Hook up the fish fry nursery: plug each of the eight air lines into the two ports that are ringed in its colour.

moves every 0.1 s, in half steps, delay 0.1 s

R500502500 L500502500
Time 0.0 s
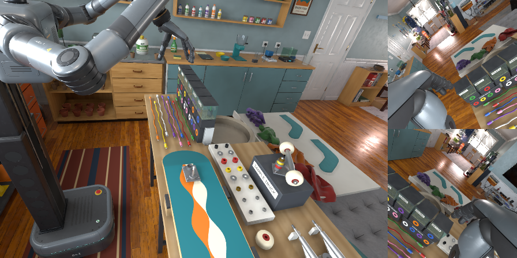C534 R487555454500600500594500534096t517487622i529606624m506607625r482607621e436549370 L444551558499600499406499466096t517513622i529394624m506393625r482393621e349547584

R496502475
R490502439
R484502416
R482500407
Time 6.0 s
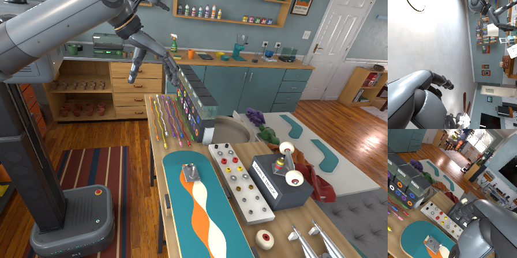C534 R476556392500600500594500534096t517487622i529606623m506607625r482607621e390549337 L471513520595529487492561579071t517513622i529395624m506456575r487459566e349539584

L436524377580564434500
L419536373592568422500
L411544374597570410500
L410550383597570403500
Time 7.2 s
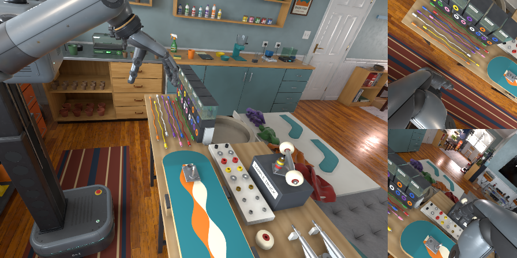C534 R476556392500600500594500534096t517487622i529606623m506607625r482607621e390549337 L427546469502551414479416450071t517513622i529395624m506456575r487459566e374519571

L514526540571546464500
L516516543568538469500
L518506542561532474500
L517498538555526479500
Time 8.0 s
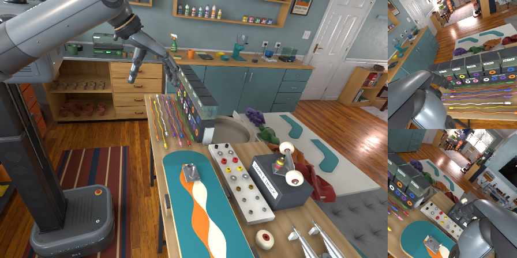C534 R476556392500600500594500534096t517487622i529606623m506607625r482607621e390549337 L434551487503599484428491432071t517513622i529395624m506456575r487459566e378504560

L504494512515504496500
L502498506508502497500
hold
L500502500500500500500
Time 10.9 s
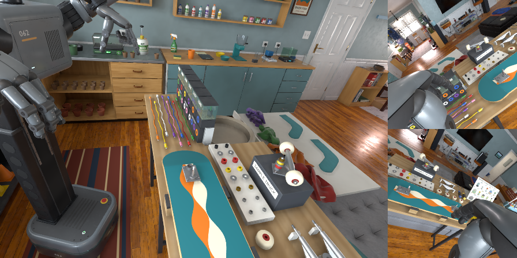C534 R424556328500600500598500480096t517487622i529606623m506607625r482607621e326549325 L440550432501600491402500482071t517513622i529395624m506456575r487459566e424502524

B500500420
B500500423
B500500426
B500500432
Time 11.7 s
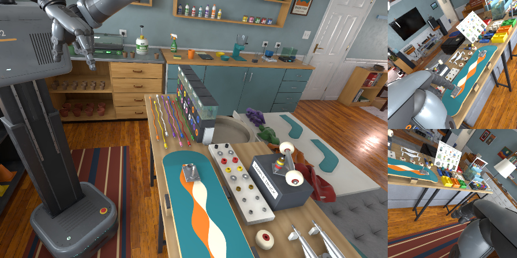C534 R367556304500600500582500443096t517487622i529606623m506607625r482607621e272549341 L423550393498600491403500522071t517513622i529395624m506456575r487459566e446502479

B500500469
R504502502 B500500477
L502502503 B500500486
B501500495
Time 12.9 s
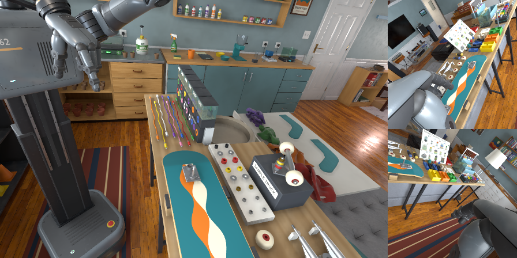C534 R371557283500600501575501434096t517487622i529606623m506607625r482607621e280549332 L437551365496600492406499533071t517513622i529395624m506456575r487459566e468502450

hold
B500500506
B499500516
B500500528
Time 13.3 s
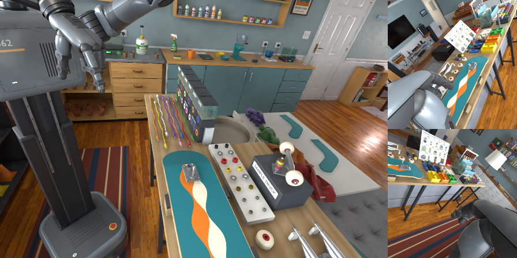C534 R375556280500600501576500435096t517487622i529606623m506607625r482607621e285549327 L441550363497600491405500533071t517513622i529395624m506456575r487459566e472502447

R510504497 L510506497 B500500539
B500500548
R508502501 B500500556
L499500506 B500500562
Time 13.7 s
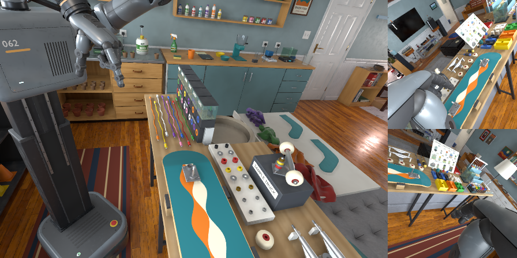C534 R395556283500600501583500445096t517487622i529606623m506607625r482607621e297549320 L449550374498600491402500520071t517513622i529395624m506456575r487459566e470502459

B500500567
B500500572
R503504500 B500500576
B500500580
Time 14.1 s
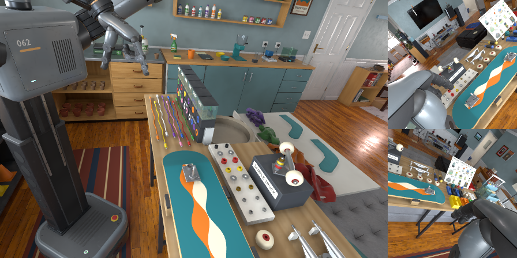C534 R424555294500600500593500463096t517487622i529606623m506607625r482607621e320549309 L458550394500600491400500500071t517513622i529395624m506456575r487459566e463502480

B500500581
R500500503 L501502504 B500500580
B500500578
B500500576
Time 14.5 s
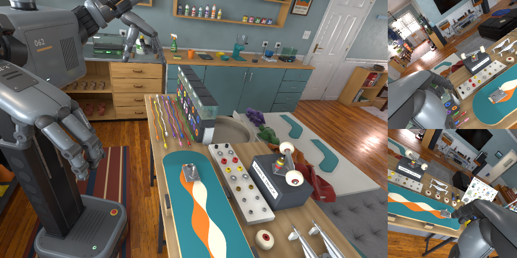C534 R457556314500600500599500487096t517487622i529606623m506607625r482607621e351549304 L466550419502600491403500475071t517513622i529395624m506456575r487459566e448502504

B500500571
B500500565
L500502497 B500500558
R499502498 B500500551
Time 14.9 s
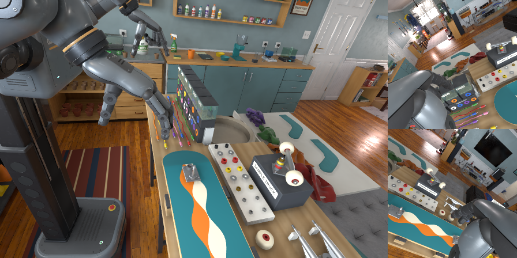C534 R479556337500600500600500508096t517487622i529606623m506607625r482607621e379549305 L466550442504600491410500456071t517513622i529395624m506456575r487459566e430502521

B500500542
R496502498 B500500532
L498502497 B500500522
B500500512
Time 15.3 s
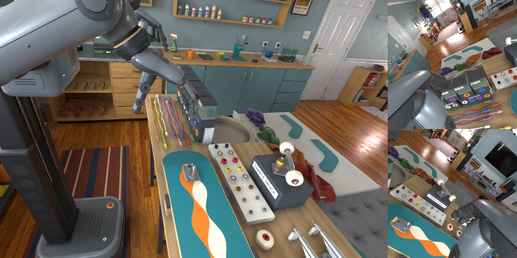C534 R489556351500600500598500519096t517487622i529606623m506607625r482607621e396549309 L464550453505600492416500446071t517513622i529395624m506456575r487459566e418502530

R498502494
L500502497
hold
R500502500
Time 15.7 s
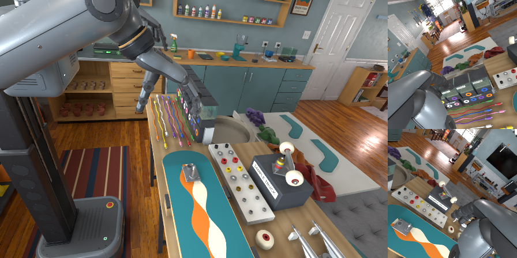C534 R490556353500600500598500521096t517487622i529606623m506607625r482607621e399549309 L463550455505600492417500444071t517513622i529395624m506456575r487459566e416502531

hold
hold
R500504500 L500504500
R500512500e503506500 L500512500e497508500
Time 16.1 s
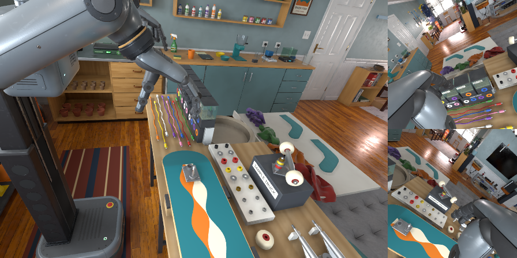C534 R490556353500600500598500521096t517487622i529606623m506607625r482607621e398549309 L463550455505600492417500444071t517513622i529395624m506456575r487459566e416502531

R500524500e503518500 L500524500e497520500
R500536500e503530500 L500536500e497532500
R500546500e500540500 L500546500e500540500
R500554500e500544500 L500554500e501544502
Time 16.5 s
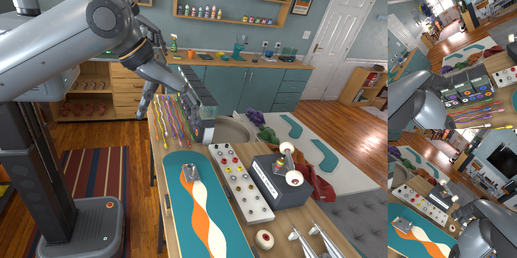C534 R490562353500600500598500521096t517487622i529606623m506607625r482607621e398554309 L463556455505600492417500444071t517513622i529395624m506456575r487459566e416506531

R500552500e500542500 L500552500e500542500
R498548501e500540500 L500548500e500542500
R498542501e503538500 L498542501e497540500
R500544500e503538500 L498544501e497540500
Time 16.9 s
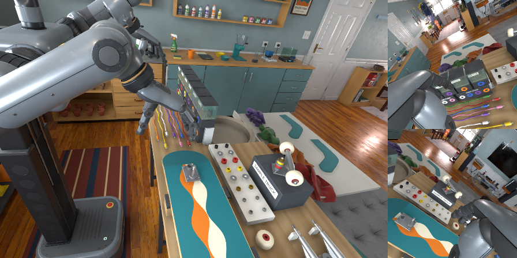C534 R490572353500600500598500521096t517487622i529606623m506607625r482607621e398564309 L464567455505600492417500444071t517513622i529395624m506456575r487459566e416517531

R500544500e503540500 L498546501e497540500
R500544500e503540500 L500544500e499540498
R500544500e503538500 L500542500e499540498
R500542500e503538500 L500542500e499540498
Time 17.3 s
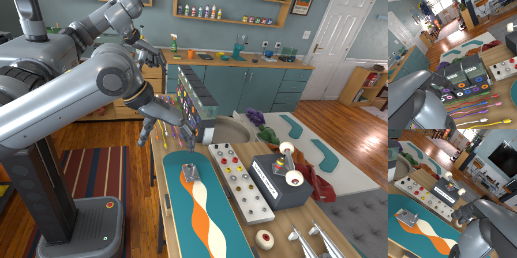C534 R490582353500600500598500521096t517487622i529606623m506607625r482607621e398573309 L463576455505600492417500444071t517513622i529395624m506456575r487459566e416526531

R498542501e503538500 L500544500e499540498
R498546501e500538500 L500546500e500540500
R500542500e503536500 L500540500e497538500
R500542500e503538500 L500542500e497538500
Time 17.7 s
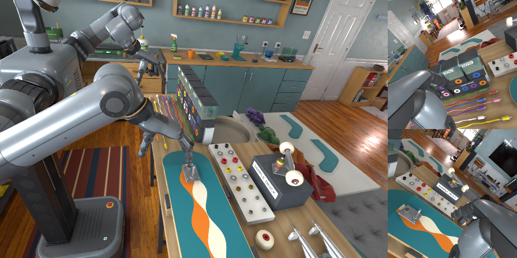C534 R490591353500600500598500521096t517487622i529606623m506607625r482607621e398583309 L463585455505600492417500444071t517513622i529395624m506456575r487459566e416535531

R500540500e503536500 L498540501e497538500
R500532500e506530501 L498532501e497536500
R500518500e506518501 L500520500e496522498
hold
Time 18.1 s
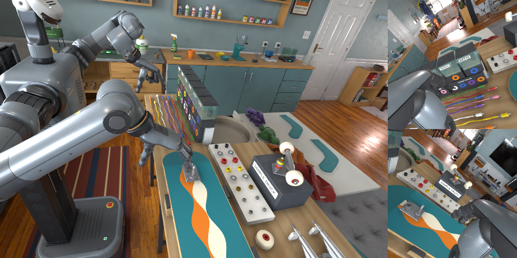C534 R490598353500600500598500521096t517487622i529606623m506607625r482607621e398591309 L463593455505600492417500444071t517513622i529395624m506456575r487459566e416544531

hold
hold
hold
hold
L506522498t500496501i499509501
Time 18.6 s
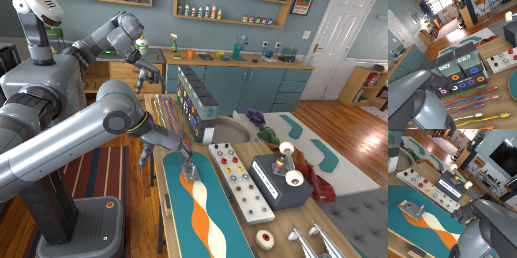C534 R490598353500600500598500521096t517487622i529606623m506607625r482607621e398592309 L463593455505600492417500444071t517513622i529395624m506456575r487459566e416545531

L512542496t500491502i499514502
L513550494t500490501i499515497
R500504500 L513548494500498500500t500488501i499513492
L513550494t500489496i499512486
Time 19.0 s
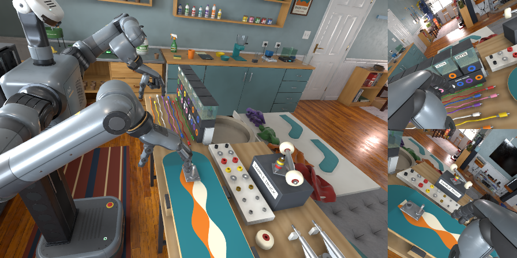C534 R490598353500600500598500521096t517487622i529606623m506607625r482607621e398592309 L465598454505600492417500444059t517507623i528406625m506456575r487459566e418547530

L515548493t500488490i499511488
L513548494t500488484i499510492
L513548494t500490487i499510497
L513548494500498500500t500490493i499510499
